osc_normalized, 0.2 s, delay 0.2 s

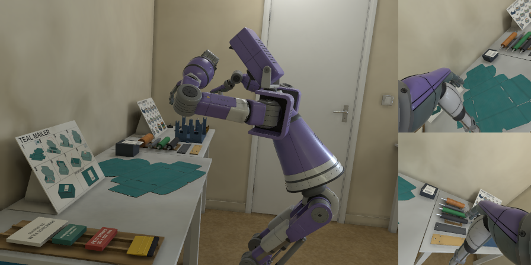R 503 -455 1097, 12 1 -99, 98 -14 12, 96, tips 15 -12 123, 21 106 124, 4 106 125, -13 107 122. L 454 99 1156, 0 0 -100, -100 0 0, 96, tips 15 12 123, 21 -106 124, 4 -106 125, -13 -107 122. Base. Camera -157 1511 1314, 35 -92 -19, -93 -37 6

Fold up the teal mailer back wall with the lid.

[0.122, 0.062, -0.332, -0.015, -0.069, 0.007, -1.00, 0.000, 0.000, 0.000, 0.000, 0.000, 0.000, 0.000, 0.000, 0.000, 0.000, 0.000, 0.000, 0.000, 0.000, 0.000, 0.000, 0.000, 0.000, -1.00, 0.000, 0.000, 0.000, 0.000, 0.000, 0.000, 0.000, 0.000, 0.000, 0.000, 0.000, 0.000, 0.000, 0.000, 0.000]
